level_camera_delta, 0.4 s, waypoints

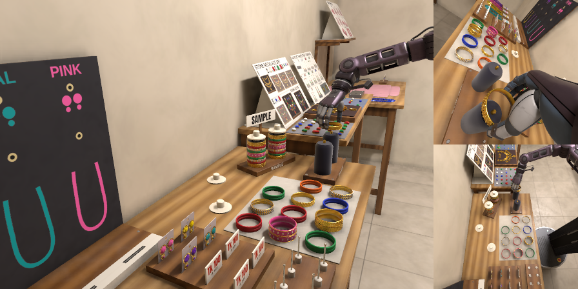R 388 301 1058, 0 100 0, -82 0 -58, 61, tips 12 3 105, 17 77 105, 3 76 105, -10 72 102, -23 73 92. Base. Camera 454, -1 32 95, 100 4 0

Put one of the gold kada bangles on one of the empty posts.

R500531502500501501486t501511501i500493500m500497500r500500500l500501500 B500500500
